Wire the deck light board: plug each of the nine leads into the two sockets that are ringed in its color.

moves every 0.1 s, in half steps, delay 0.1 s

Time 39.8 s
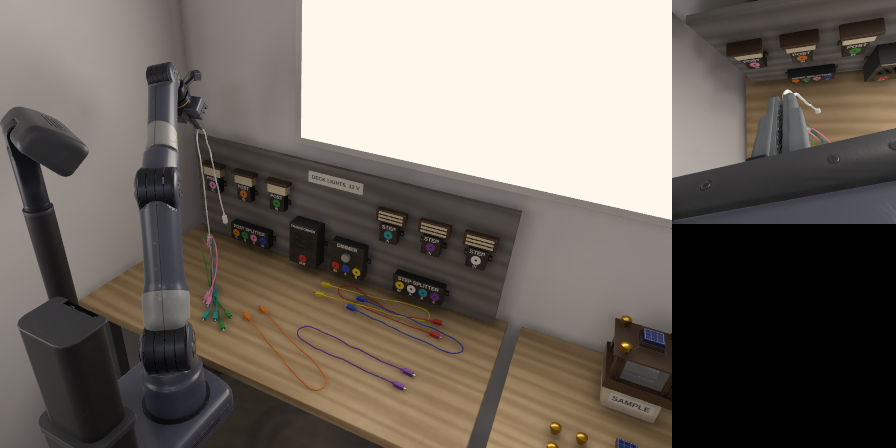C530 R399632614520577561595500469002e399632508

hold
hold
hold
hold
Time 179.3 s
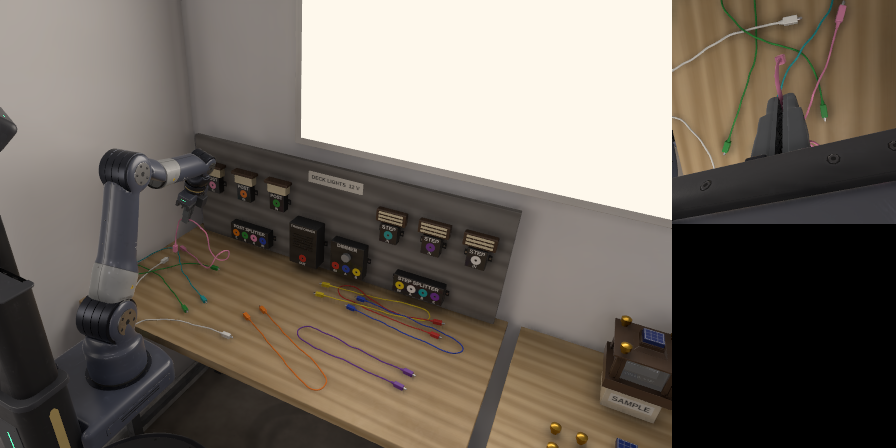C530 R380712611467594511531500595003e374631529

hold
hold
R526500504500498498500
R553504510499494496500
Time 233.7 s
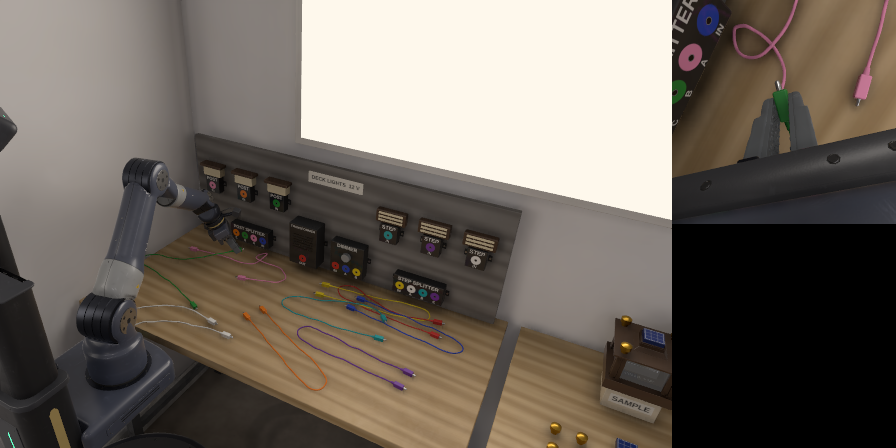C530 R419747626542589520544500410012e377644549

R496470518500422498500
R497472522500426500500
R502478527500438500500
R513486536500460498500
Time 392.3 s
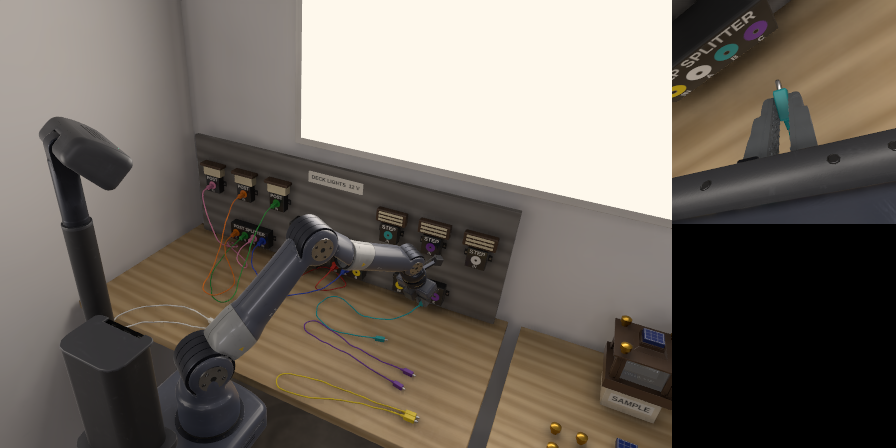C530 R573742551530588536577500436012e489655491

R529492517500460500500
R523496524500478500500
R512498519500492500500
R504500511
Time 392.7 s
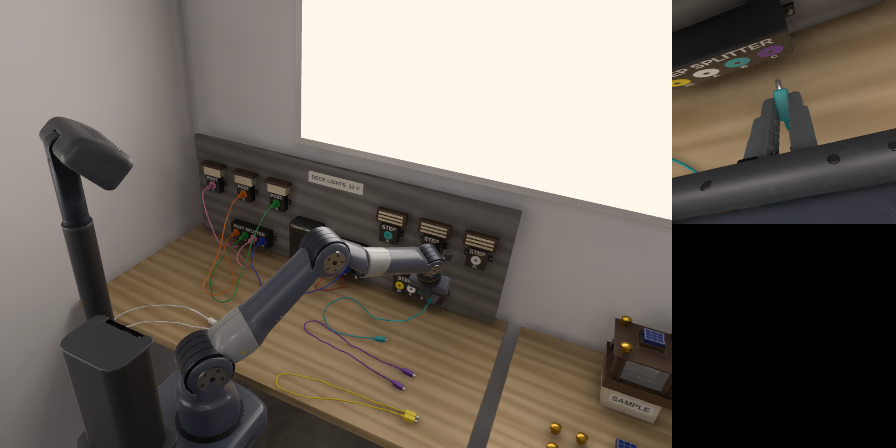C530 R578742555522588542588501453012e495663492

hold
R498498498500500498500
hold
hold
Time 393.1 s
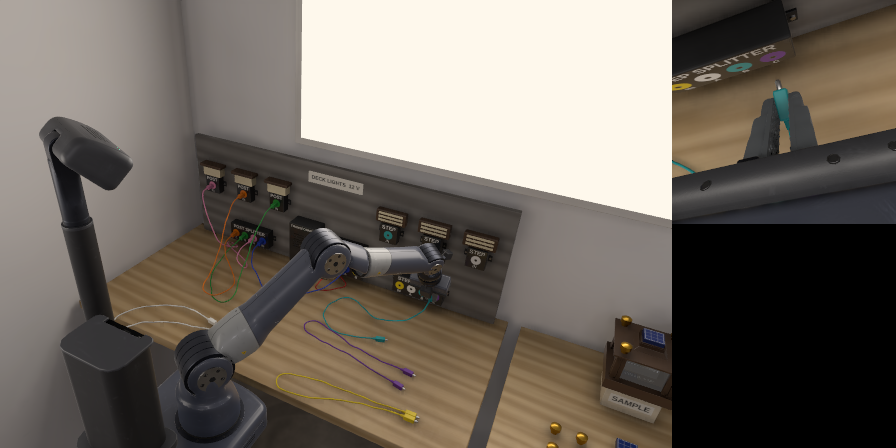C530 R578742555522588542588500453012e495663493

hold
R483512511
R469528522
R464534531
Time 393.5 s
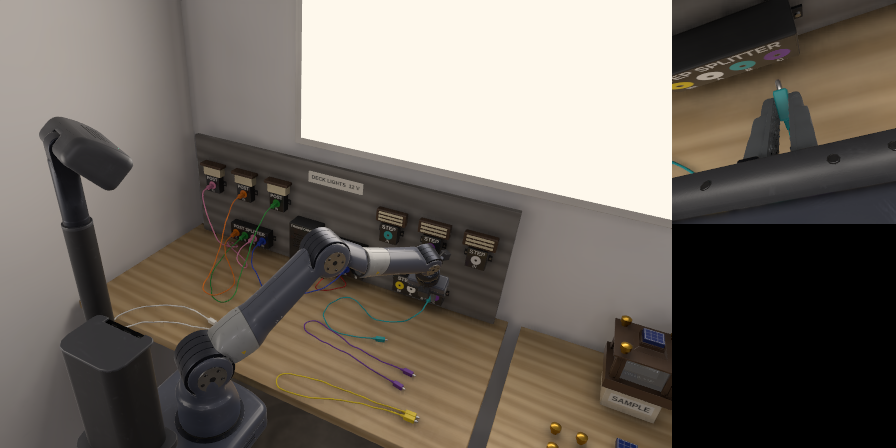C530 R575745558522588542588500453012e494663494

R470530532500498500500
R483520531
R494512527
R503504521
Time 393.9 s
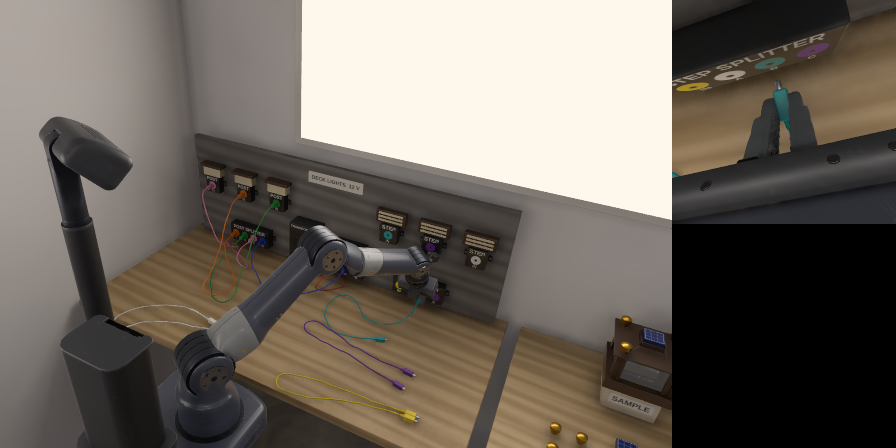C530 R571750565522588542588500453012e493665498

R506498518
R508498518
R510496519
R510498521
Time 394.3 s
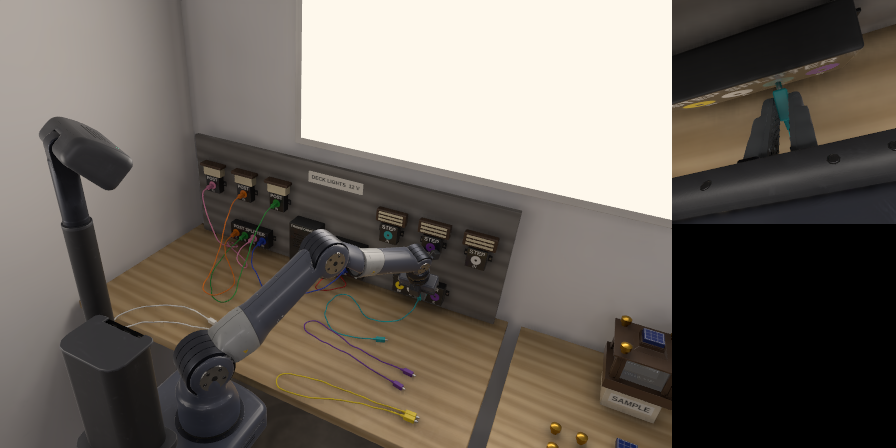C530 R573750568521589541588500453012e495669500

R511498523
R510498521
hold
hold
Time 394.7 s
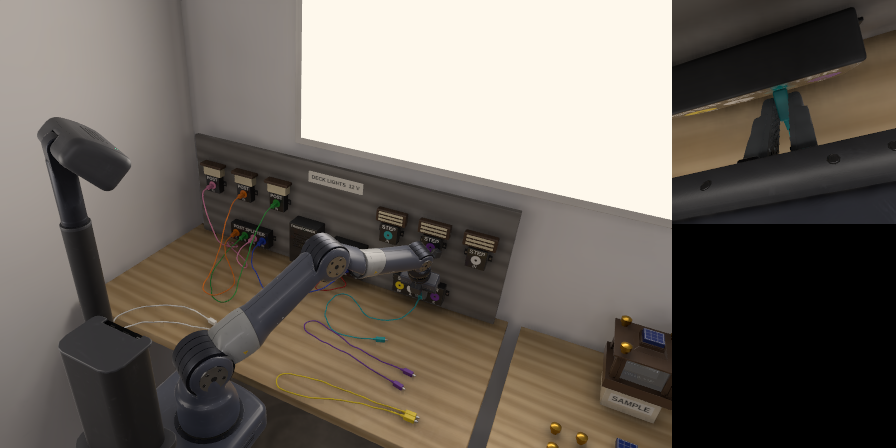C530 R574750569521589540588500453012e496671501

R503498505
R497496495
R497496493
hold
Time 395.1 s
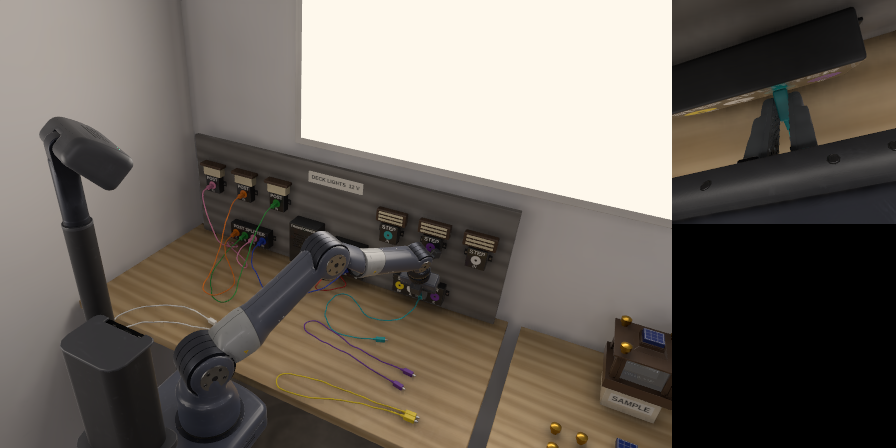C530 R574750569522588541588500453012e495669501

hold
R497496497500500500510
R497496495500500500509
hold
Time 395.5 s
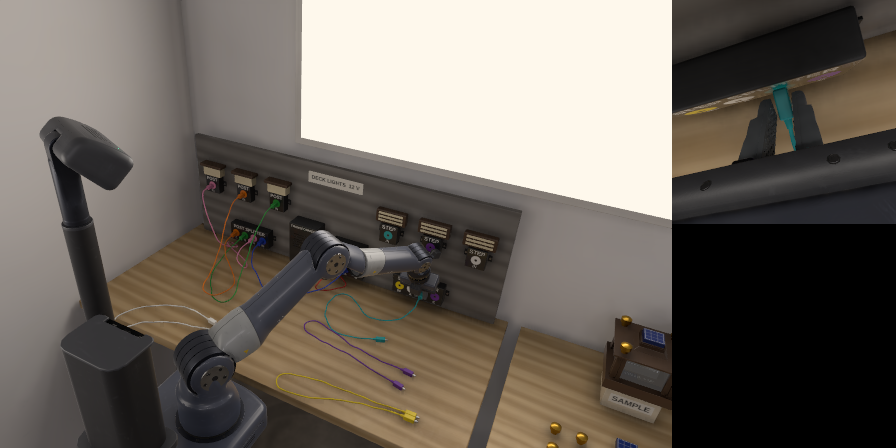C530 R573750569522588541588500453021e495669501

R498498498
R498496498500500500505
R494480490
R488462479500500500508
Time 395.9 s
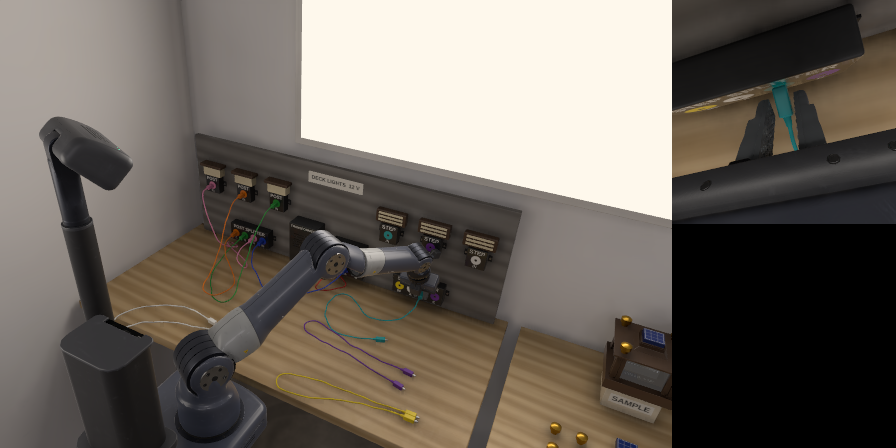C530 R573749568522588541588500453026e494668500

R478454462500502500500
R469458448500508500500
R459474446500526500500
R454494449500544500500
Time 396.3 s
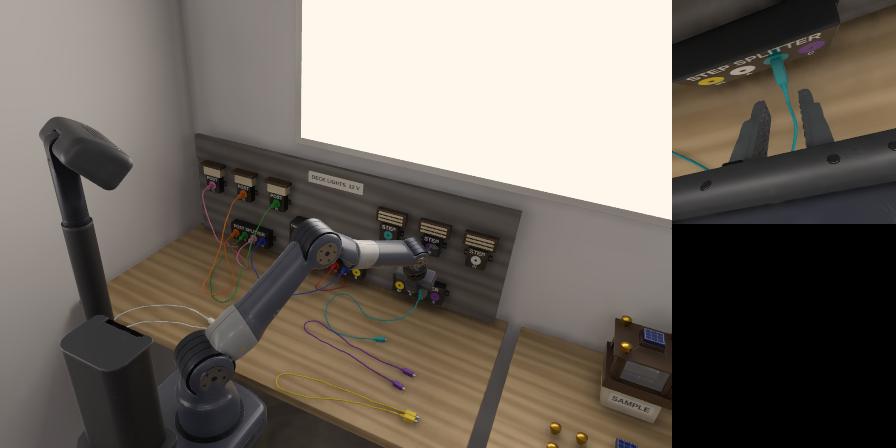C530 R567741558526588539584500445029e487655494

R450508456500554500500
R453512463502558500503
R452514467502558502500
R452516467500560502500
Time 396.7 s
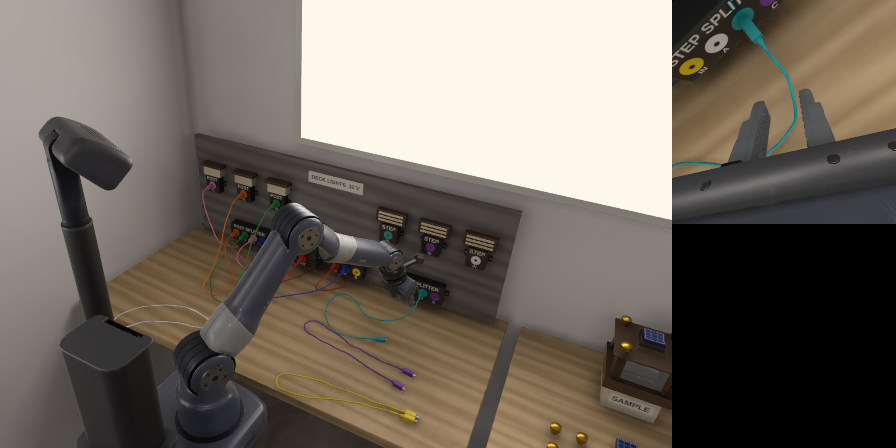C530 R556743550540588526554500416032e477645492

R452516465500560500500
R451514464500560500500
R451516463500560502500
R451518463502562502500
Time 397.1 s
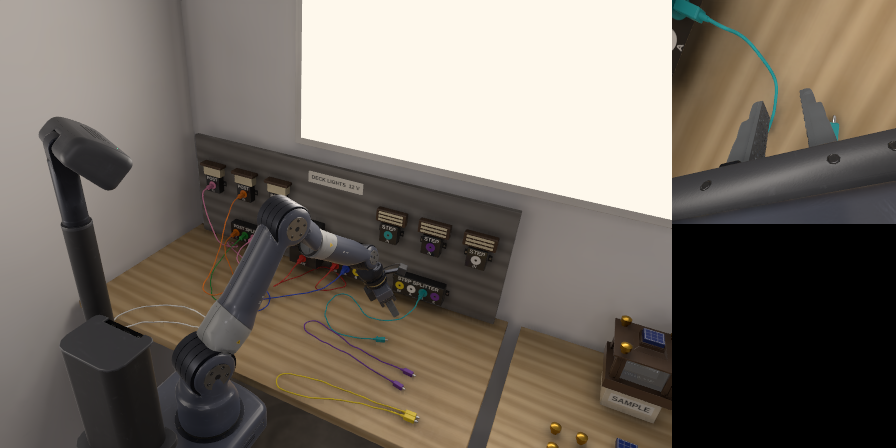C530 R546747542547588505512500401032e470642494

R451520464502560500500
R454520467500556500500
R463516473500544500500
R471512481500530500500
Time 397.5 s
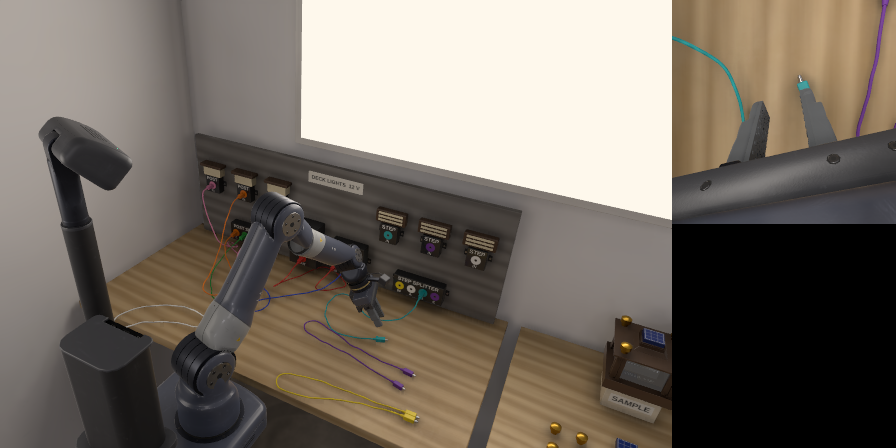C530 R536751535545588487472500404032e467642497

R484506488500516500500
hold
hold
hold
R506512493500488500497
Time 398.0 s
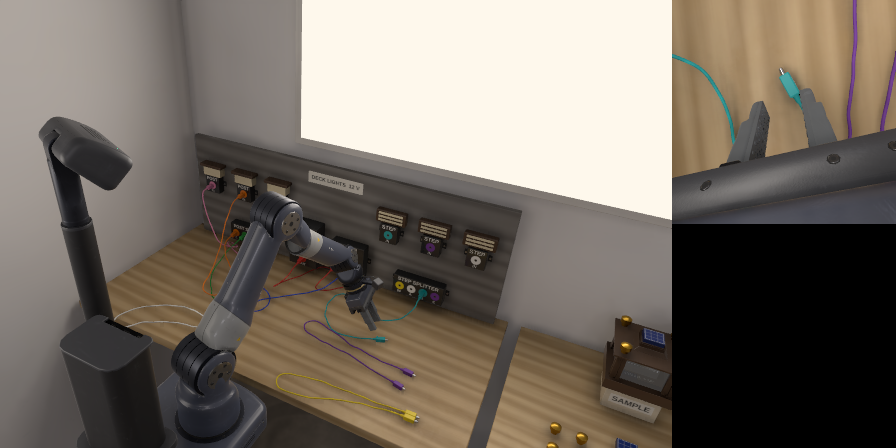C530 R534752534544588484465500406032e467643498

R513526488500476500500
R518534485500470500495
R518540485500470500500
R513538488502480500500
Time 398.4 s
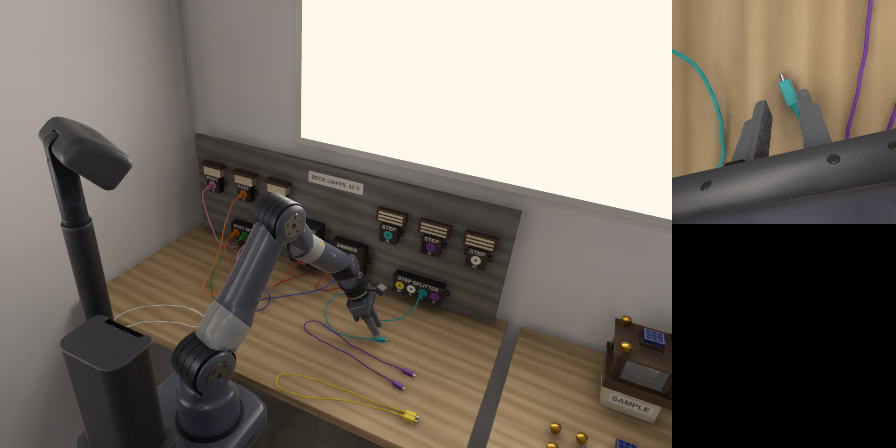C530 R537758532546588492483500402027e471644497

R506532493502492500500
R501516496500498500500
R498506498
hold
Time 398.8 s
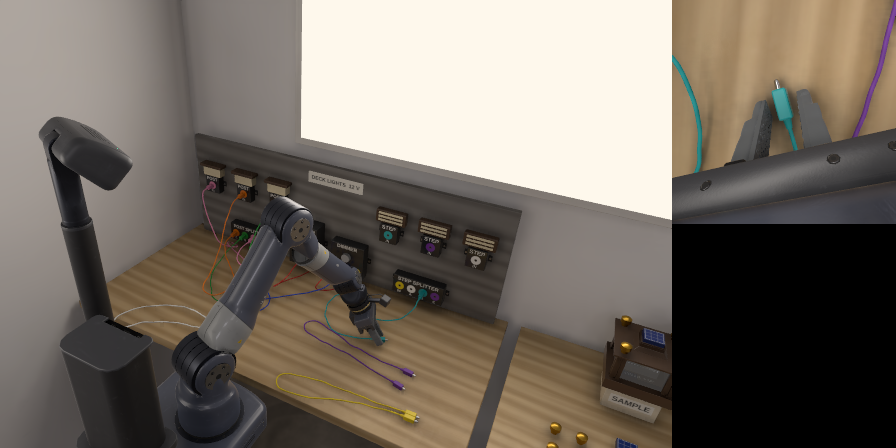C530 R538763531547588495489500401027e473646498

hold
R498502498500500500473
hold
hold
hold
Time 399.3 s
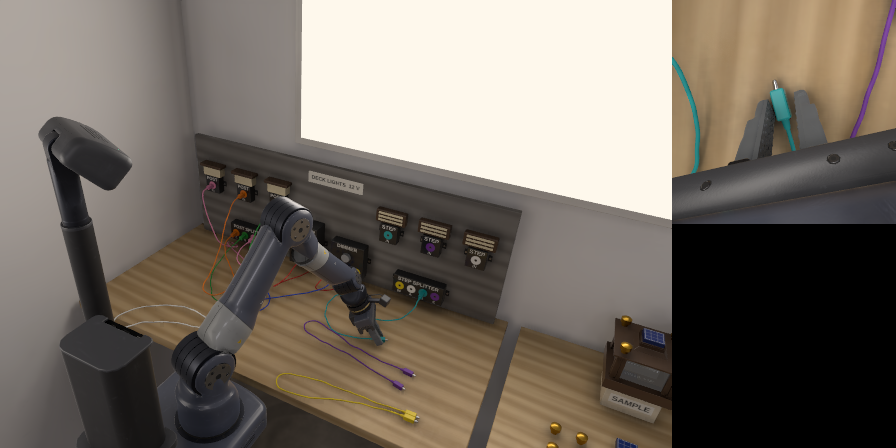C530 R538763530547588494489500401013e473646498

hold
hold
R502484502
R501454506502496500500
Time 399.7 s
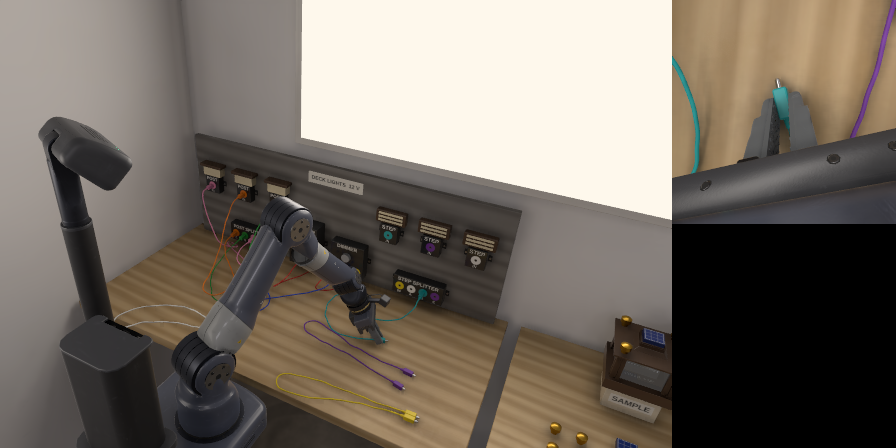C530 R538762531547588495489500401012e472645497

R502422517500484500500
R507402534500466500500
R511392552500450500500
R513392562500442500500
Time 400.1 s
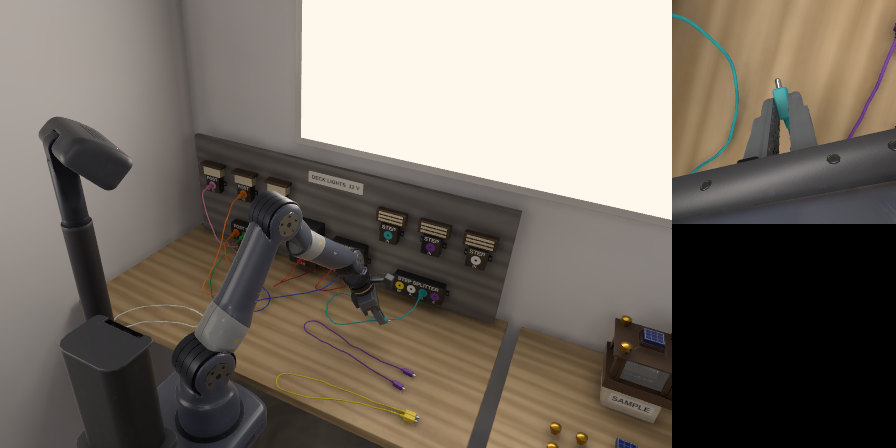C530 R540743538546588506513500401012e465638490

R512392568500436500500
R509394570500434498500
R509392570500432498500
R510394568498434500500
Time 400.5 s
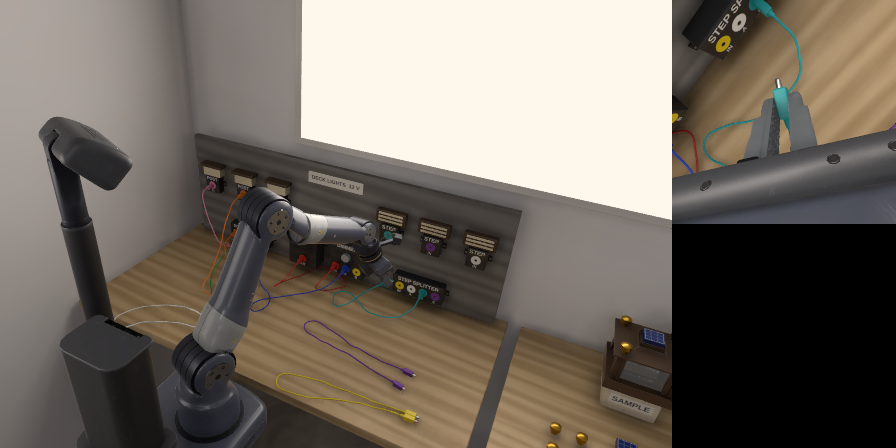C530 R542719553538588527558500418012e462635486

R510398568498436500500
R512408568500440498500
R515432563502454498500
R519466553500476500500
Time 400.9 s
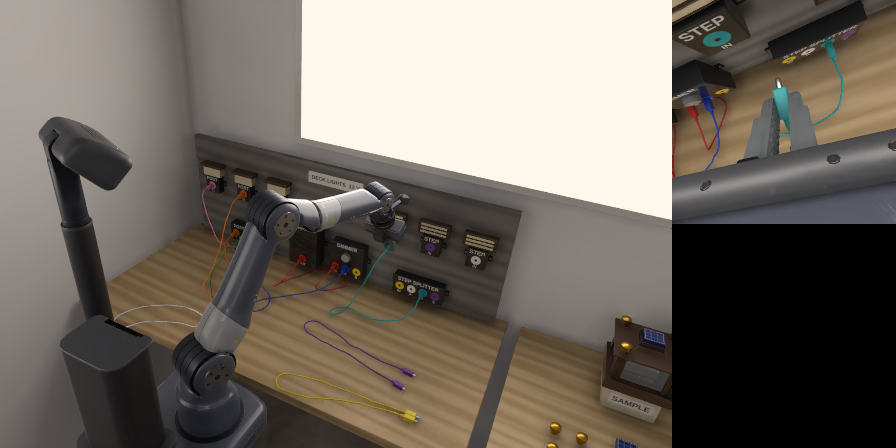C530 R545700568523588541586500450012e468639490

R516488538500492500500
hold
hold
R498498498
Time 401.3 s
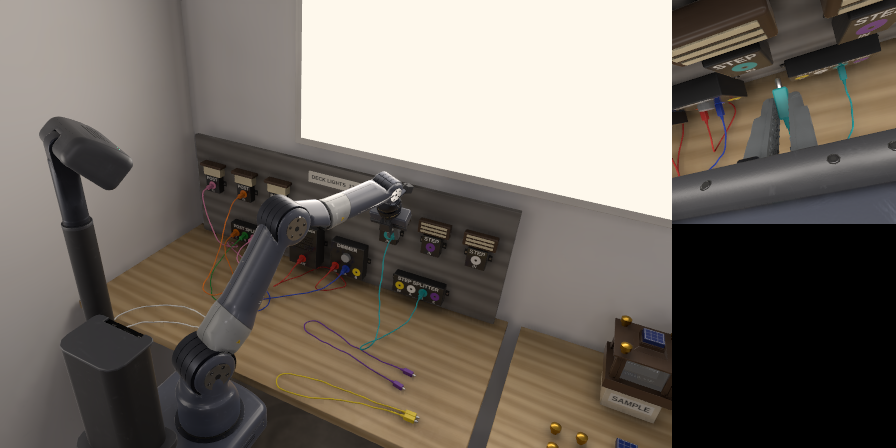C530 R547699573522588542588500453012e471642493

hold
hold
hold
hold
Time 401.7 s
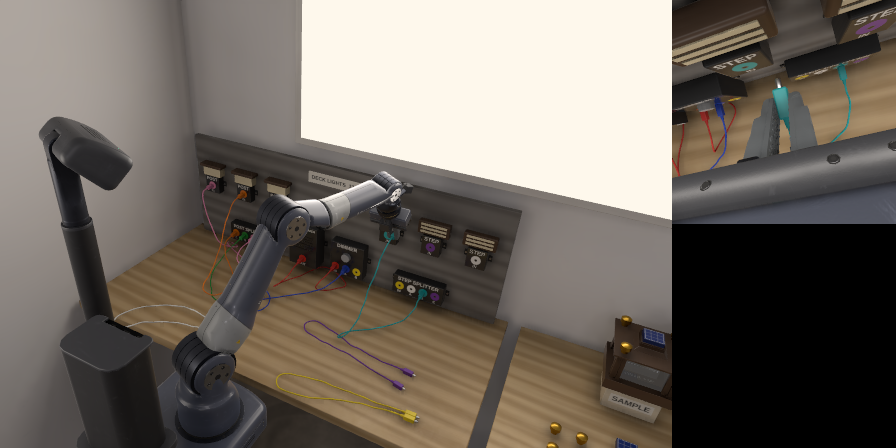C530 R547699574522588542588500453012e471642494

hold
hold
hold
hold
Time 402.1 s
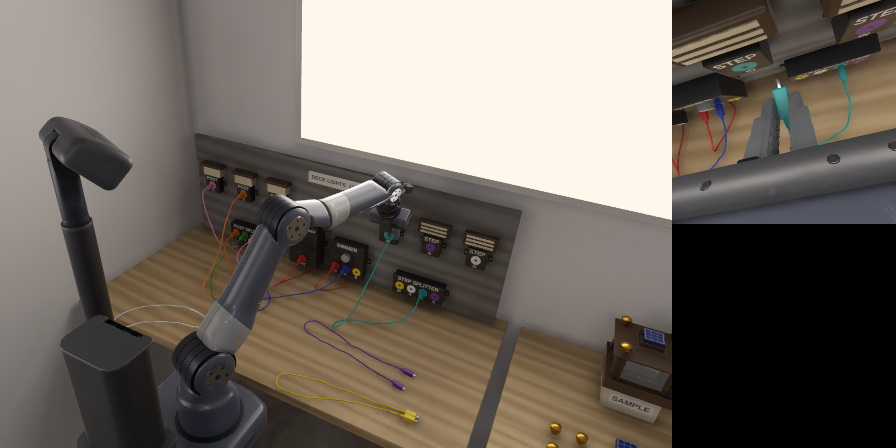C530 R547699573522588541588500453012e471642493

hold
hold
hold
hold
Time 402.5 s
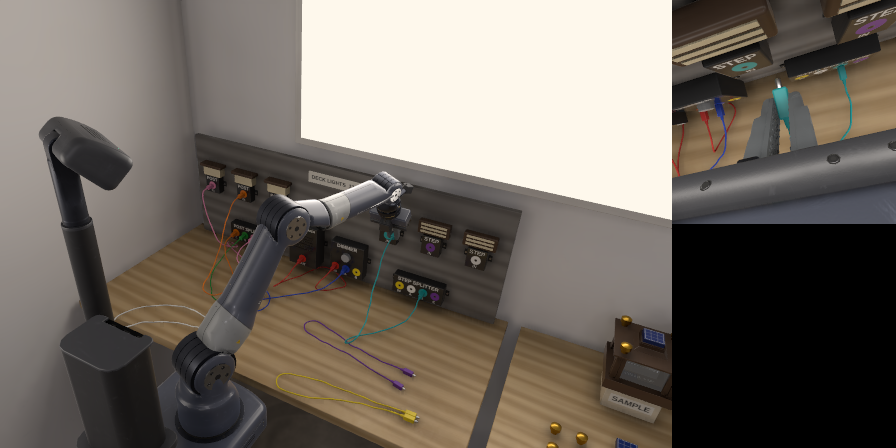C530 R547699573522588541588500453012e471642493

hold
hold
hold
R486514507
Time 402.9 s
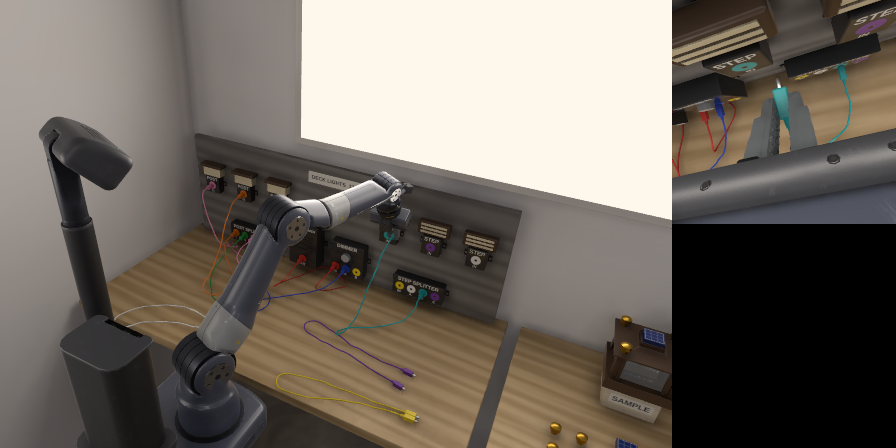C530 R547699573522588541588500453012e471642493

R473530519
R469536528
R475532529500498500500
R486524526
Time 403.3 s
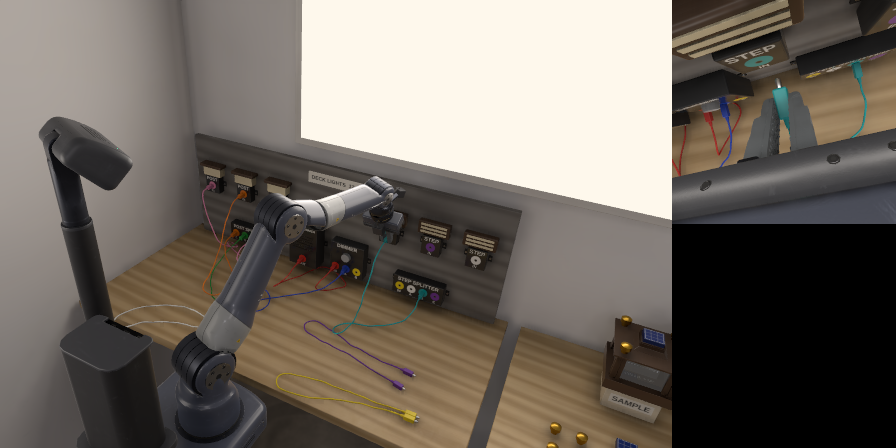C530 R542706579522588541588500453012e469643496

R495514523
R504504519
R508500518
R509498516
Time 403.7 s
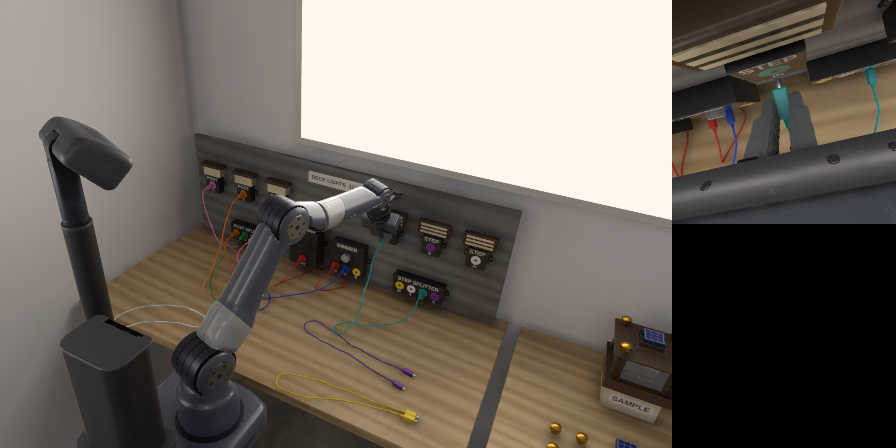C530 R542708584522588541588500453012e471646500

R508498518
R510498521
R513500523
R512500521
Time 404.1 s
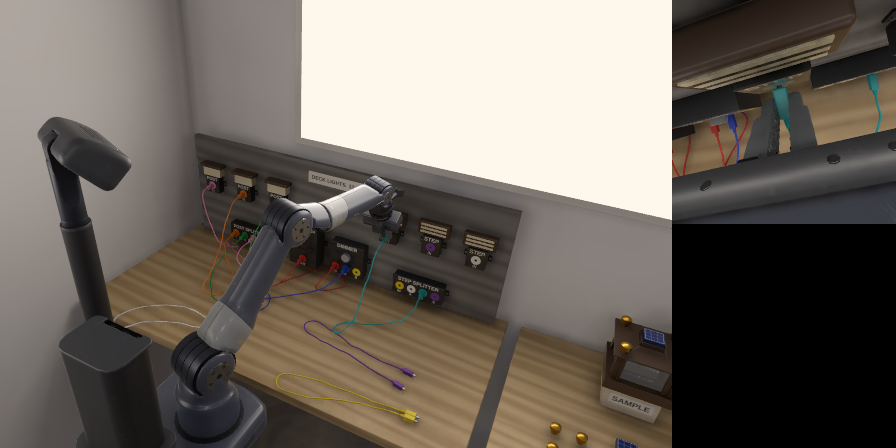C530 R543708586521589540589501453012e473649503

hold
hold
R503498505
R499498496
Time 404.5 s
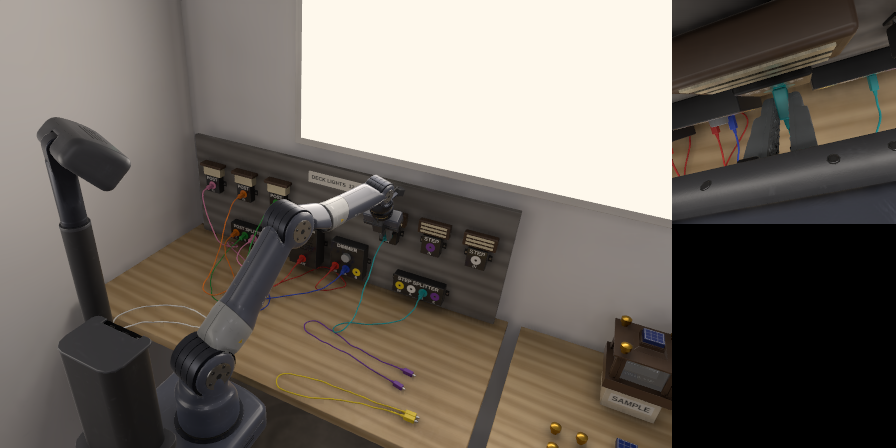C530 R543708586521589540588500453012e473649502

R497498493
hold
hold
R497496495500500500510
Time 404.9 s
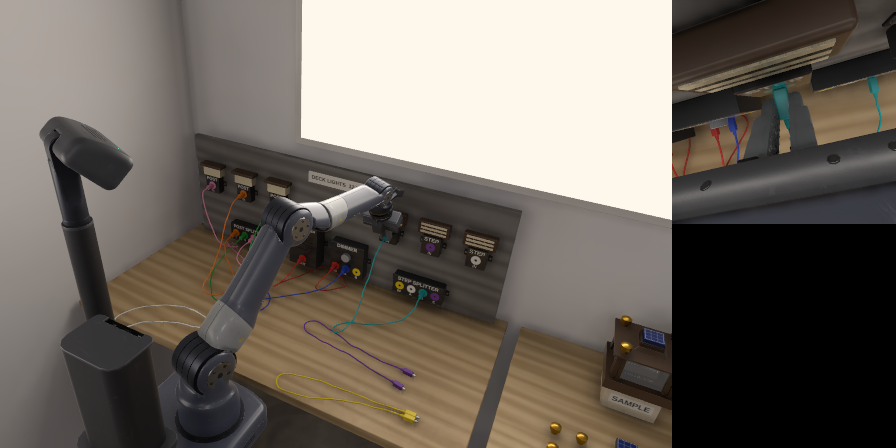C530 R543708586522588542588500453012e472648501

R497496495500500500509
hold
hold
R499494496500500500506
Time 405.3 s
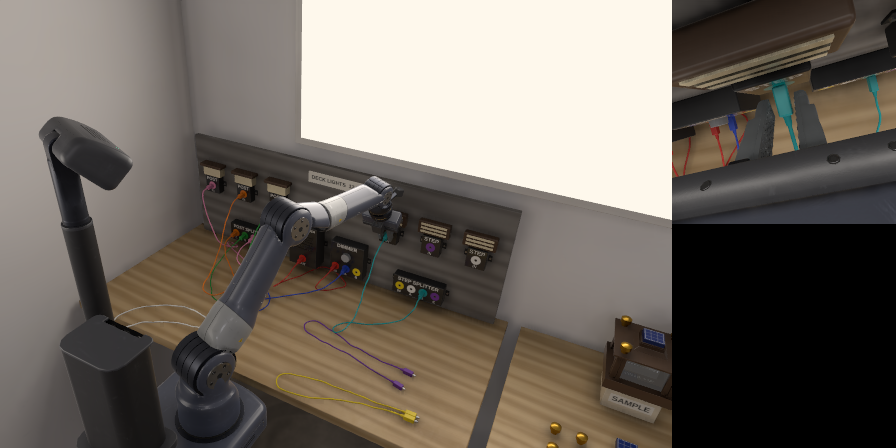C530 R543708586522588542588500453022e472648501

R492472482
R480450463500500500508
R464448433
R453462406500502500500
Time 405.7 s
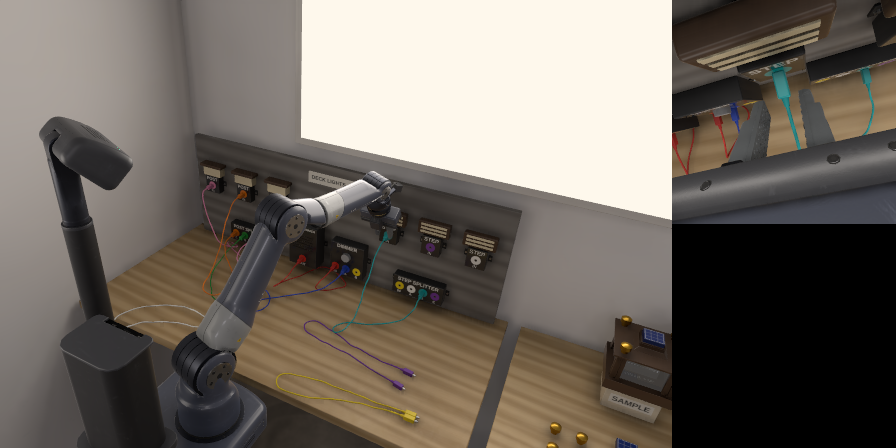C530 R539700578522588542588500453030e467640494

R449488388500508500500
R449516386500516500500
R462544387500532500500
R473562390500548502497
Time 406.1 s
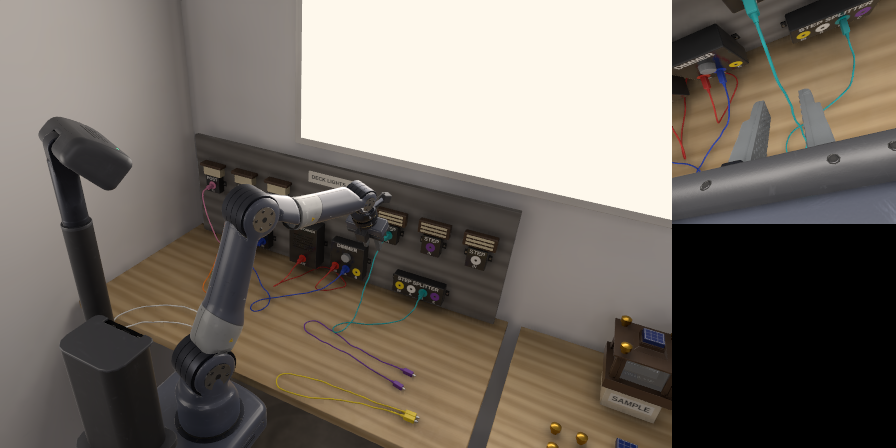C530 R529702554528588539581500442030e452629477

R479574391500558502500
R481576391498562502500
R481576391498562502500
R479576391500562500500
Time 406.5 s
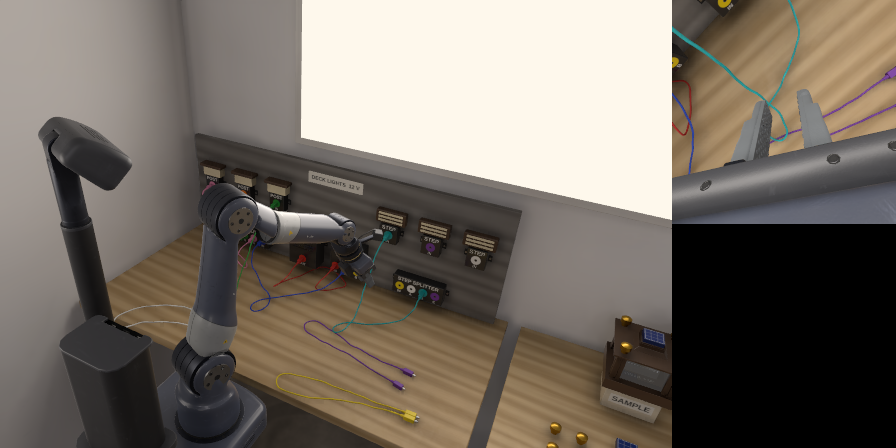C530 R524719530541588522547500412027e444625470

R479574391500562500500
R479574391500562502500
R478576389500562502497
R475576390500562500500
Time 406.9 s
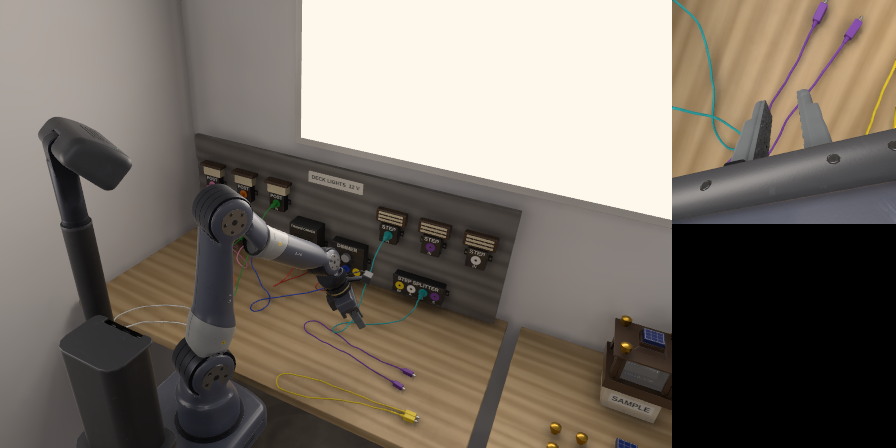C530 R519735506547588502503500400024e444625468

R476572394500560500500
R479568401500556500500
R483554420500546500500
R487538446500534500500
